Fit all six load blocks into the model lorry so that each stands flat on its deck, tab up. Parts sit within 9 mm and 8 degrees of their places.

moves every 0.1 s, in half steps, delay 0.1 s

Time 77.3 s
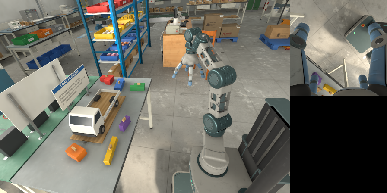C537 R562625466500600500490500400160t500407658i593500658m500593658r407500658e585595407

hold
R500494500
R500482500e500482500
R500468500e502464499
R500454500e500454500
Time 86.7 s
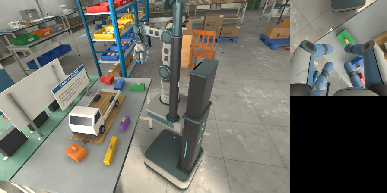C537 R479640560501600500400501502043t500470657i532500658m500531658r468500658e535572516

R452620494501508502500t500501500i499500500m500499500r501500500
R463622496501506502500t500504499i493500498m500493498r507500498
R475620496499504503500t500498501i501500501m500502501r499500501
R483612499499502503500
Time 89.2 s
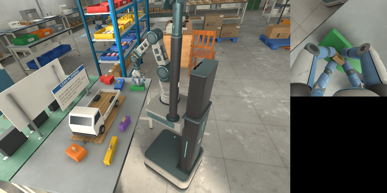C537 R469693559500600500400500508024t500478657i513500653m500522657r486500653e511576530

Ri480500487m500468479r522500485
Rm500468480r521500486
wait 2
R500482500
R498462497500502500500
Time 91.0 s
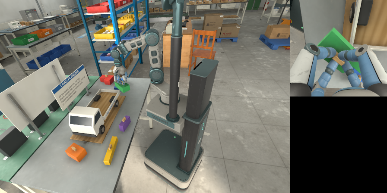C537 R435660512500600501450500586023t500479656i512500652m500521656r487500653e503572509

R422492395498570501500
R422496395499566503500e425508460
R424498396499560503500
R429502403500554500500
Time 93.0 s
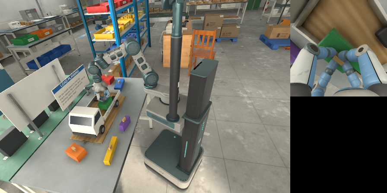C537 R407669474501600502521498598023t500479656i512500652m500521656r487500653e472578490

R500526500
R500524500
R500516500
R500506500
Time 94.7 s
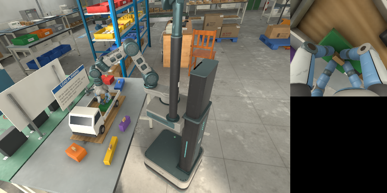C537 R407674474500600502521498598034t500473656i519500653m500527657r480500654e470579490

R500476500t500498501i509500504m500502501r492500503
R501460506499500498500i507500503m500502501
R503452517t500499500r496500501
R504454546498498501500m500501500r498500501
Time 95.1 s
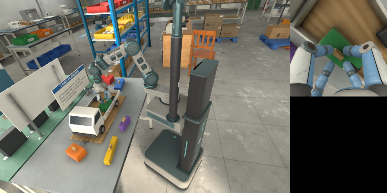C537 R408667476501600501521498598038t500471657i528500657m500529658r472500657e473577491

R508466584498498501500
R513480616497498499500
R514492629497496499500
R516500632500494500500
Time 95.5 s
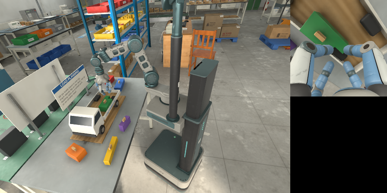C537 R409662497500600500519500598039t500471657i529500657m500529658r471500657e478576501

R515504635
R515506635500496500500e509510558
R514508634500494500500e504512558
R514512634e499514557
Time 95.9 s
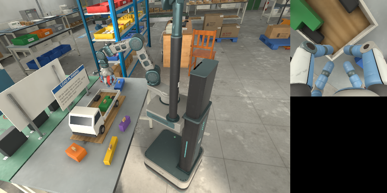C537 R412663525500600499515501599039t500471657i529500657m500529658r471500657e480578512

R514516634503496501500
R514522634503494501500
R515528631500494500500
R513540625500496500500
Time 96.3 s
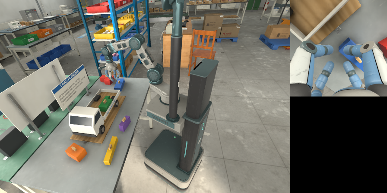C537 R415667553501600499511501599039t500471657i529500657m500529658r471500657e478582525

R512554618
R510562599503498501500
R507566570
R502560538
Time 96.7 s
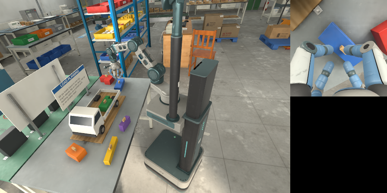C537 R417680574501600499509501600039t500471657i529500657m500529658r471500657e473591537

R500546516
R500528504501500502500
hold
hold
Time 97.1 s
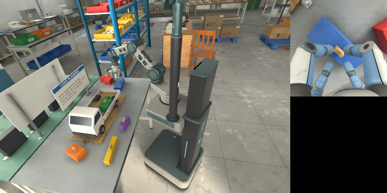C537 R417687576500600500509500600039t500471657i529500657m500529658r471500657e472593539

hold
hold
R497510499
R497518499
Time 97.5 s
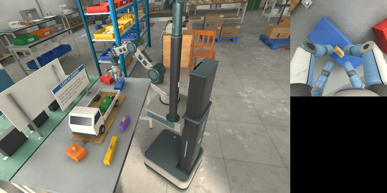C537 R417687576500600500509500600039t500471657i529500657m500529658r471500657e472593539

R497526499
R500528500t500504500i496500500m500495500r505500500
R500524500
R500516500t500504500m500495500r505500500
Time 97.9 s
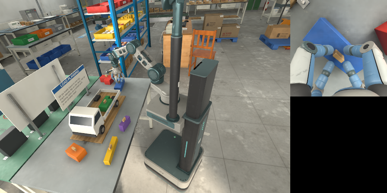C537 R417692576500600500509500600034t500473657i526500657m500526658r474500657e470595540

R502508499t500504500i496500500m500495500r505500500
Rt500504500i496500500
Rt500501499i497500499m500496498r503500498
Rt500508496i487500494m500485492r514500493
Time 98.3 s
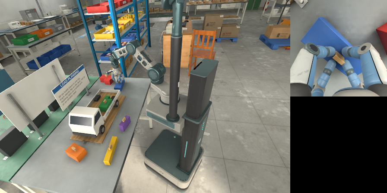C537 R417693576500600500509500600028t500477657i522500657m500523658r479500657e470596540

R500500500t500516491i476500486m500473484r525500485
Rt500521488i471500481m500467479r529500481
Ri480500487r522500486
Rr521500486
hold
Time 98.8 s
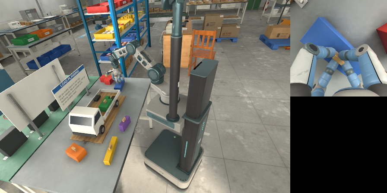C537 R417694576500600500509500600023t500478655i513500652m500521656r488500653e470596540

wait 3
R500496500
hold
R500496500
hold
hold
R502482499500498500500
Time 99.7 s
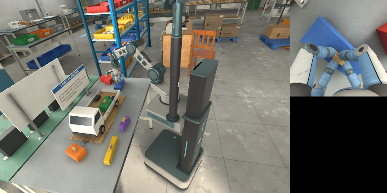C537 R417693576500600500509500600023t500478655i513500652m500521656r488500653e470596540

R501462497
R498436489503496501500
R495412480502490499500
R489400453500474500500e523468468
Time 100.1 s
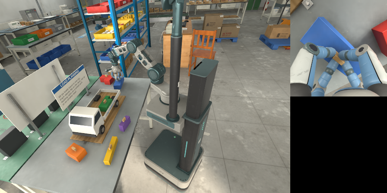C537 R417681574500600501505499600023t500478655i513500652m500521656r488500653e473591536

R484404430500460500500
R480422412499444498500
R474440401499430498500
R474460401499424498500
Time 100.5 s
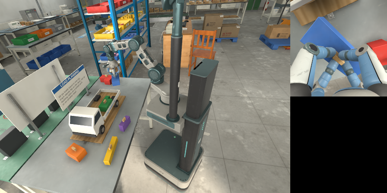C537 R412665557500600501467499595023t500478655i513500652m500521656r488500653e477584527

R479472406499424498500
R477482407499424498500
R477488407499424498500
R476492405500426500500
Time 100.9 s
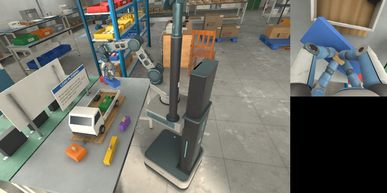C537 R408661538500600501422500563023t500478655i513500652m500521656r488500653e476582519

R478498404500432500500
R479506413500444500500
R482514427499458498500
R489520453499474498500
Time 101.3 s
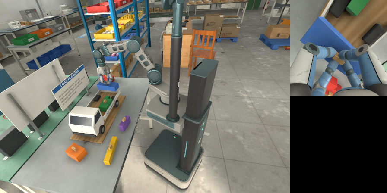C537 R404662520500600501403500526023t500478655i513500652m500521656r488500653e474582512

R496520477498488501500
R499512494
hold
hold
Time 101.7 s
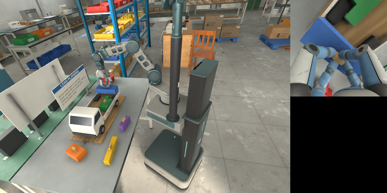C537 R403665516500600500402500520023t500478655i513500652m500521656r488500653e473582511

Rt500519490i481499488m500469481r521499486
hold
Ri481499488r521499486
Ri481499488r521499486
Ri481499488r521499486
Ri481499487r521499485
hold
R500500500i481499487r521499485
Ri481499487r521499485
Ri481499487r521499485
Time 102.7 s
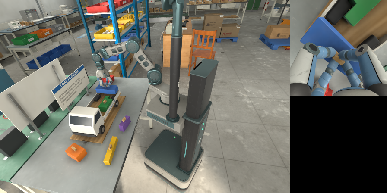C537 R403666517500600500402500521023t500478655i513500652m500521656r488500652e473582511

Ri481499487r521499485
R501502502i481499487m499469481r521499485
R499508503i481499487m499469481r521499485
R499514503i481499488m499469481r521499485
R500518500i481499488m499469481r521499485
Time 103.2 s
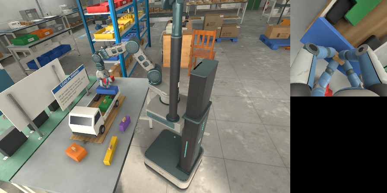C537 R403668517500600500402500521023t500478655i513500652m500521656r488500652e472583511

R502522499i481499487m499469481r521499485
R502524499i481498487m499469481r521499485
R501526502i481498487m499469481r521498485
R500522500i481498487m499469481r521498485
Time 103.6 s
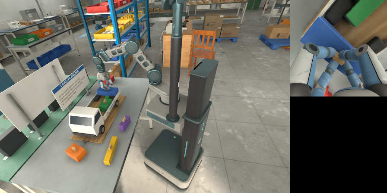C537 R403673517500600500402500521023t500478655i513500652m500521656r488500652e471584511

R500514500i481498487m499469481r522498485
R500506500i481498487m499469481r522498485
R500502500i481498488m499469481r522498485
Ri481498488m499469481r521498485
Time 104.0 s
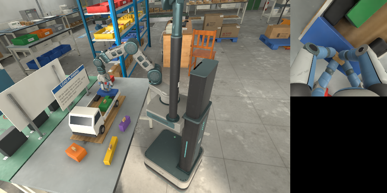C537 R403675517500600500402500521024t500478655i513500652m500521656r488500652e470584512

Ri481498487m499469481r522498485
Ri481498487m499469481r522498485
R500502500t500514493i485499491m499476487r517499489
R500500500t500505498i495499497m500492496r506499497
Rt500499500i501500500m500501500r499500500
Rt500497500i503500500m500503500r497500500
R500500500t500496500i504500500m500504500r496500500
hold
Ri504500500m500503500r496500500
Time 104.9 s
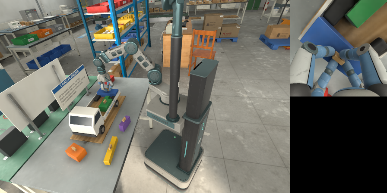C537 R403675517500600500402500521032t500474656i517500653m500525656r484500653e470584511

Rt500499501i507500503m500503501r492500503
R500492500t500498501i509500503r491500503
R500478500i509500504m500503501r491500504
R502464496500502500500t500498501
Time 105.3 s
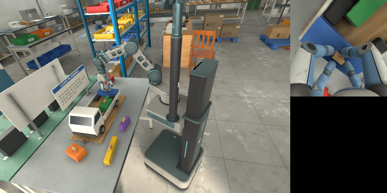C537 R403673517500600500402500521037t500472657i525500655m500528657r475500656e471584511

R508452490500504500500i504500502r496500502
R517454469500514500500
R532464439500530500500r498500500
R547480414500546500500e545476474
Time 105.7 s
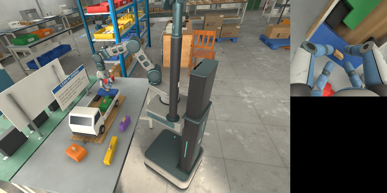C537 R406664511499600500405499532039t500471657i529500657m500529658r471500658e476580508

R557490399499560498500i501500500r499500500e546478472
R561498394499568498500e544480472
R558502394499572498500
R555504397499574498500
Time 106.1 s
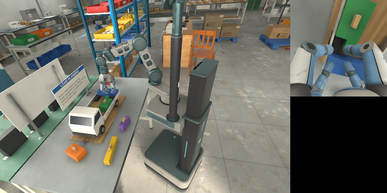C537 R418663489499600501430499571039t500471657i529500657m500529658r471500657e486575502

R554506403499574498500
R554510403497574499500
R555512400497574499500
R557514399498574501500
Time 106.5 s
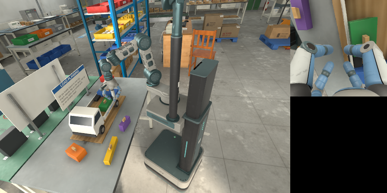C537 R430665468500600500476499597039t500471657i529500657m500529658r471500657e491573497

R557520396500574500500
R555530397499568498500
R554540403499560498500
R547548419497546499500
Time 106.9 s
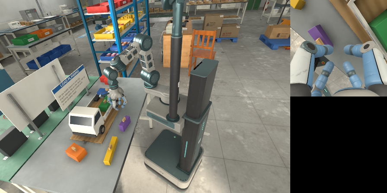C537 R442671447500600501525499597039t500471657i529500657m500529658r471500657e490573489

R534554440497532499500
R521550464497518499500
R509538483500508500500
R502522496
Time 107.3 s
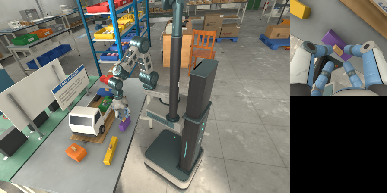C537 R447682438500600501540499592039t500471657i529500657m500529658r471500657e486574482

R500508500
hold
hold
R500508500498500501500
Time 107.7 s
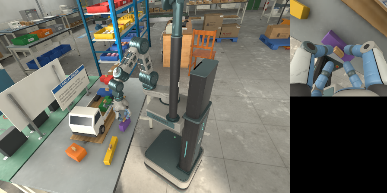C537 R447683438500600501540499592039t500471657i529500657m500529658r471500657e485574481

R499516498
R497524499
R500526500t500505500i495500500m500495500r505500500
R500524500
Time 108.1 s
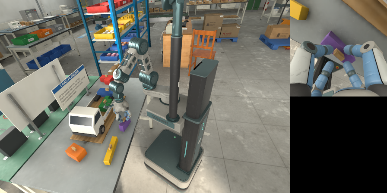C537 R447687438500600500540500592038t500472658i529500657m500529658r471500658e483575479

R500516500t500505500m500495500r505500500
Rt500505500i495500500m500495500r505500500
Rt500503499i496500499m500496499r504500499
Rt500508496i487500494m500486493r514500494
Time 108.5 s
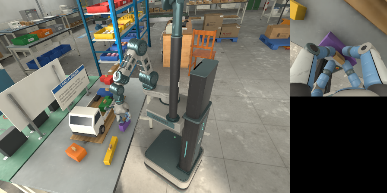C537 R447689438500600500540500592027t500477658i523500657m500524658r477500657e482575478

Rt500516491i476500486m500474485r524500486
Rt500521487i471500480m500467478r530500480
Ri479500486m500468479r521500485
Rt500520489i480500487m500468480r519500487
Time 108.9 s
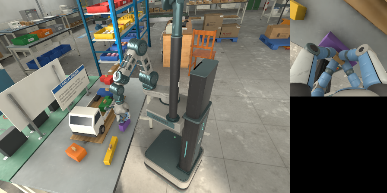C537 R447689438500600500540500592023t500479655i513500652m500521656r488500652e482575478

hold
Ri481500488
hold
R500496500
R500484500
R498466501
R497438506499496498500
